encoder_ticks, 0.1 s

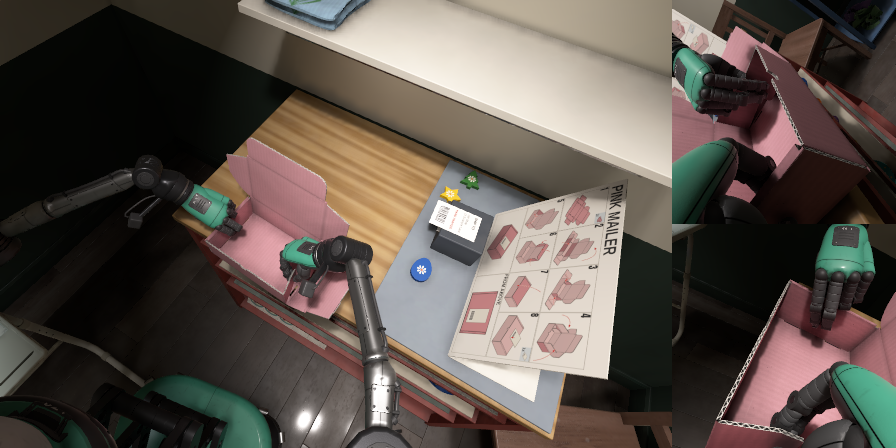R joints 98 61 -96 89 126 -65 -50, 505 -215 885, -19 7 -98, 31 95 1, 0, tips 14 40 123, 23 50 124, 8 55 126, -10 43 56, -19 34 70. L joints 76 28 -65 83 93 -62 -68, 573 -11 887, 33 -15 -93, 24 97 -6, 3, tips 14 -44 122, 23 -62 124, 6 -62 123, -10 -43 56, -22 -41 51. Torso joints 207. Base. Camera 250 -365 1640, 49 12 -87, 33 -94 6
3162,2743,958,3065,3478,1312,1478,0,14,40,123,23,50,124,8,55,126,-10,43,56,-19,34,70,2915,2372,1303,2987,3111,1347,1280,3,14,-44,122,23,-62,124,6,-62,123,-10,-43,56,-22,-41,51,207,0,0,2048

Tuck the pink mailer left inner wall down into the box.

3162,2741,959,3060,3480,1311,1477,1,19,59,115,21,43,121,6,45,121,-11,42,57,-19,34,70,2908,2364,1291,2973,3102,1349,1274,1,20,-72,106,21,-49,119,5,-50,118,-10,-42,56,-21,-41,51,206,0,0,2048
